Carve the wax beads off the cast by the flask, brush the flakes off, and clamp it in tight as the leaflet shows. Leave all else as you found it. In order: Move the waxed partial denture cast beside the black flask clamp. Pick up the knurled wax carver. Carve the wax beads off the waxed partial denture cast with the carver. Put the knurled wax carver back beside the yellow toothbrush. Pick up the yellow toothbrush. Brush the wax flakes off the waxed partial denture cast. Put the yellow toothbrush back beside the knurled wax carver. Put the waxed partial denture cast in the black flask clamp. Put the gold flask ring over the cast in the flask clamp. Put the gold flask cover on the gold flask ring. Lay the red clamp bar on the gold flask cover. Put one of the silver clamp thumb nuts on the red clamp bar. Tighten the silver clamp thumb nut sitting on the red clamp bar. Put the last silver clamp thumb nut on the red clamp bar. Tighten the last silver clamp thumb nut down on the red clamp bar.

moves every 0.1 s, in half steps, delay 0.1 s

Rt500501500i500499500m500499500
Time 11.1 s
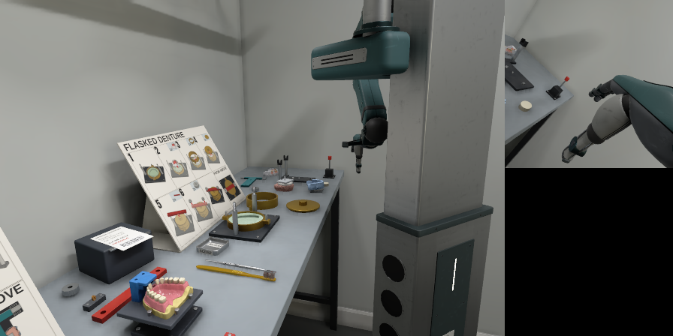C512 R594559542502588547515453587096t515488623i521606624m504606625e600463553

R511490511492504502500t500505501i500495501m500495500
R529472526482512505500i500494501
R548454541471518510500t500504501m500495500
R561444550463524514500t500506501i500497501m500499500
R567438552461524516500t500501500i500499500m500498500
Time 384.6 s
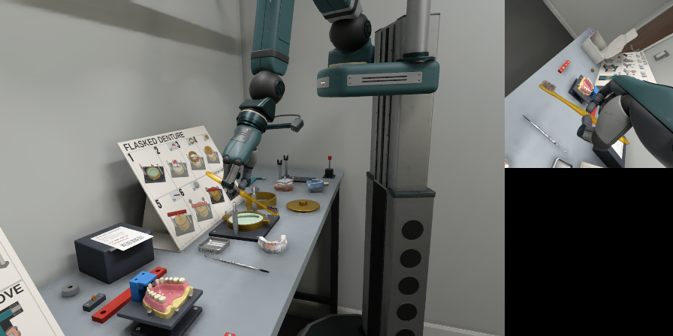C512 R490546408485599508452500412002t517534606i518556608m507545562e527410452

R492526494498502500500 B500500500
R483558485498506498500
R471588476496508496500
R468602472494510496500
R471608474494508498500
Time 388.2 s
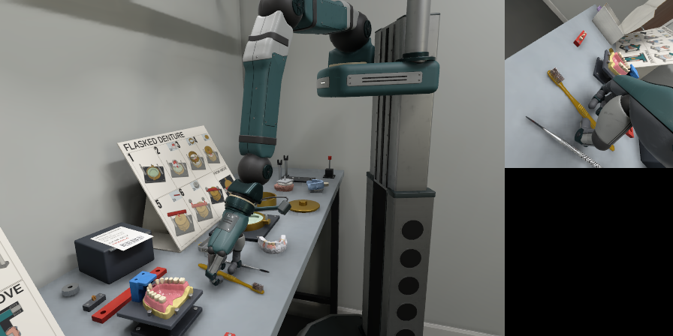C512 R482589401489599506445499417012t517528607i517566608m506544574e518452444

R500462502m500500501
R500446500
R500448500
R500464500
hold
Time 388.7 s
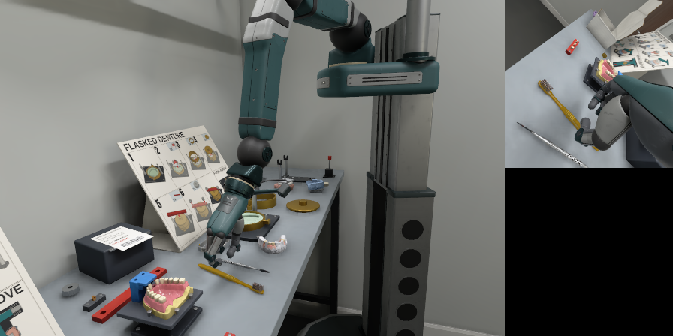C512 R482578401489599505445498417011t517529606i517566608m506543574e519442444

hold
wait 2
Rt501499501i500501502
Rt501493509i498509511
Rt501479517i497524517
Rt500470516i498531513
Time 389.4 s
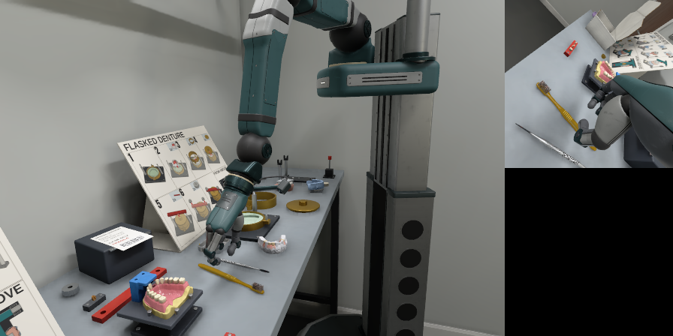C512 R482577401489599506445499417026t518520617i515578621m506544574e519441444

Rt499471507i500524504
Rt498481500i501515498
Rt498489498
hold
Rt499498499
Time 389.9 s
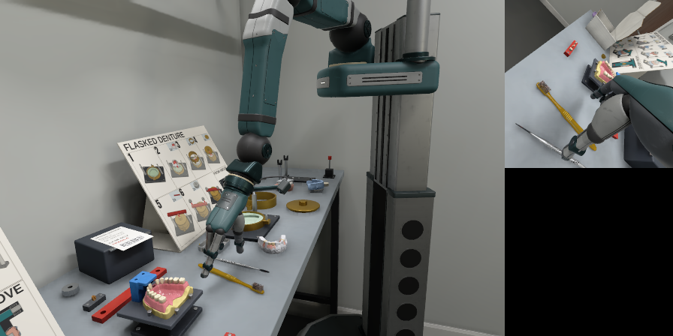C512 R482577401489599506445499417071t516488623i515605624m506544574e519441444

R506494506500496504500t499512501i500489501
R517484517502490508500t499509501
R534484534505480516500t500508501
R549490549506470526500t500503500i500498500
R557498557508464533500t500510501i500490501m500500499
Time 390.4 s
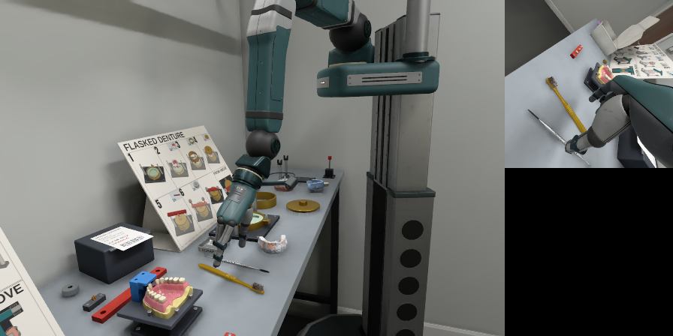C512 R488575408476597506458495410056t515499624i515594625m506544574e520438444

R559500559508464533500t500503500i500497501m501500500
R561502560510464535500t500508501i500491501m500500499
R561502560510464535500t500498500i500503500m500500501
R559502559510466535500m499500500
R557502559510468535500i500505499
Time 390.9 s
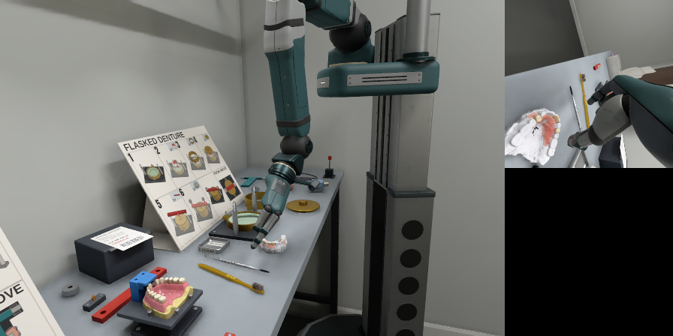C512 R503574423446584501491495400049t515503625i515590626m506544574e522442441

R547504551508474529500
R534504536507482522500m501500500
R519502521503488514500
R508500508
hold
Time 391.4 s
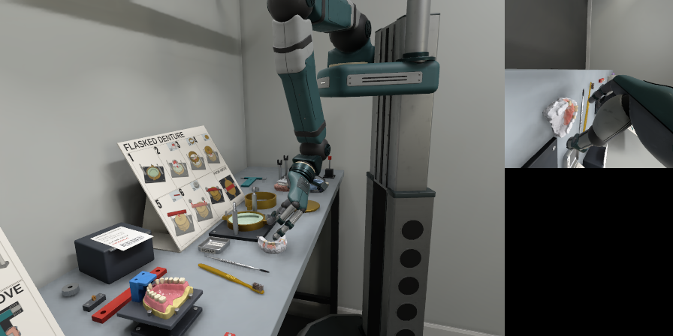C512 R510574431432573495507500400051t515502625i515592625m507544574e523450440

hold
R500516502500502498500
R502532502500502496500
R502534500
R500530500
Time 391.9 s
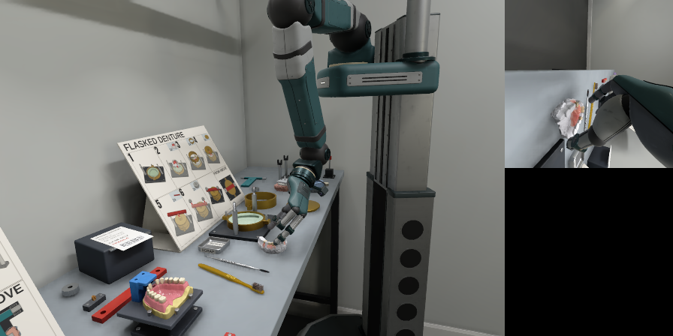C512 R510579432433574496506500400051t515502625i515592625m507544574e523454439

R500528500
R502524500
R500514500
hold
R500500500
